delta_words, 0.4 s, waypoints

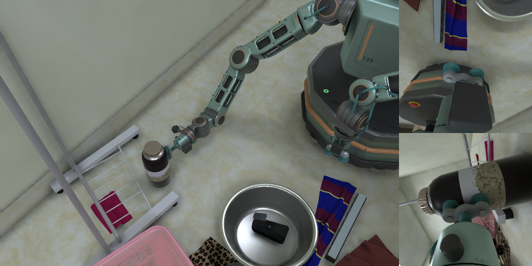R -185 1113 809, -72 0 -69, 0 100 0, 0. L 385 943 664, 0 100 0, -80 0 60, 40. Camera 1231, -4 77 63, 100 5 0

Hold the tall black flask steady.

R right 8 up 16 tipaway 1 L left 12 up 3 away 7 cw 22
